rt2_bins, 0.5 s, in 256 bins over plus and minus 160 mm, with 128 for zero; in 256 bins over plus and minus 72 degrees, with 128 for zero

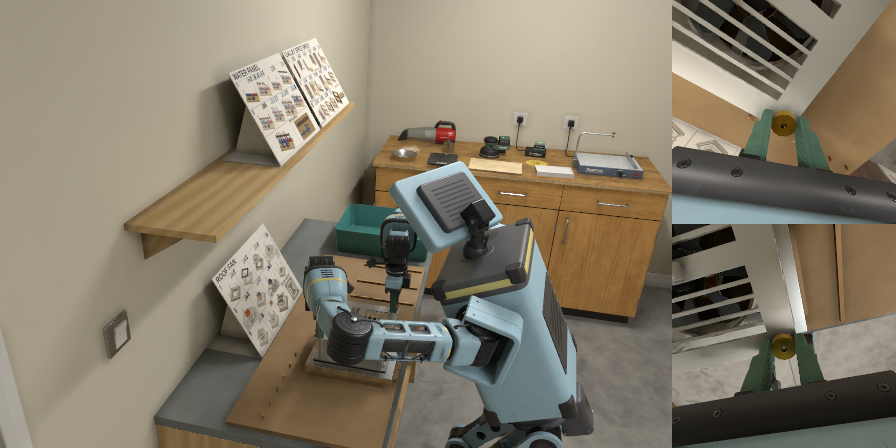R 342 -25 149, -1 1 -100, 10 -100 -1, 25. L 509 184 149, 1 1 -100, -43 90 0, 27. Base. Camera -16 1490 1141, 31 -85 -42, -94 -35 2

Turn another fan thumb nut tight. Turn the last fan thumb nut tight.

0 128 128 128 127 128 25 254 128 128 128 128 129 23 254 128 128 128
